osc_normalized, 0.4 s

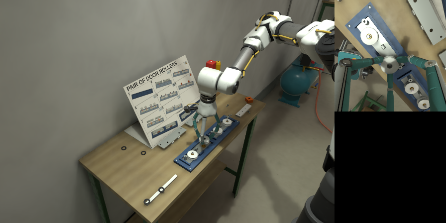R 354 -353 60, 0 0 -100, -28 -96 0, 36, tips 0 -24 199, 20 12 199, -23 14 200. Base. Camera 480 452 801, 3 -80 -60, -100 -3 -1

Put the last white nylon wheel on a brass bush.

[0.000, 0.005, -0.040, 0.000, 0.000, 0.000, 0.75, 0.000, 0.000, 0.000, 0.000, 0.000, 0.000, 0.000, 0.000, 0.000, 0.000, 0.000, 0.000]
